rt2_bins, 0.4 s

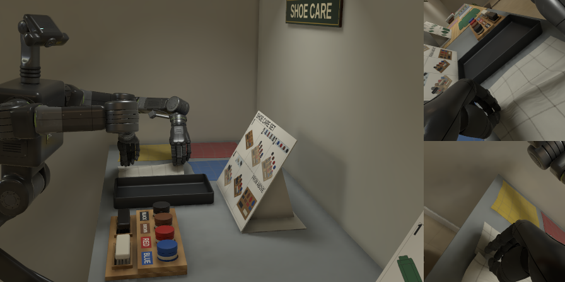R 300 163 44, 0 1 -100, -10 99 1, 2, tips 12 40 122, 26 57 128, 2 56 126, -13 58 122, -28 60 110. L 492 181 44, 0 -1 -100, -10 99 -1, 0, tips 16 -48 120, 20 -60 125, 4 -56 124, -12 -54 122, -28 -55 109. Base. Camera 614 -1628 602, 1 97 -25, 100 -1 0

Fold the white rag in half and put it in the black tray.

0 133 123 126 131 129 132 150 130 125 128 127 135 127 129 135 127 129 134 127 129 133 127 128 128 128 128 128 128 255 128 128 128 128 128 128 128 128 128 128 128 128 128 128 128 128 128 128
